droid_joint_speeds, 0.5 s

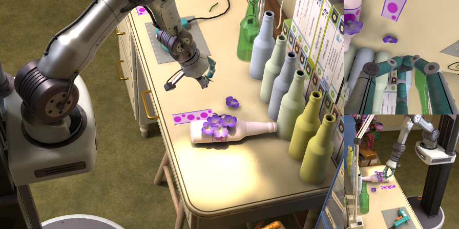R joints -23 47 116 -11 -60, 465 176 122, 43 18 -88, 6 97 23, 6, tips 0 -7 121, 8 4 122, -12 7 122. Torso joints 660. Camera 111 -858 1216, 16 64 -75, 97 -24 1

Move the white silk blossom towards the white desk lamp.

[-0.44, 0.41, -0.28, -0.30, 0.00, 1.00, 0.000, 0.000, 0.000, 0.000, 0.000, 0.000, 0.000, 0.002, -0.001, 0.000]
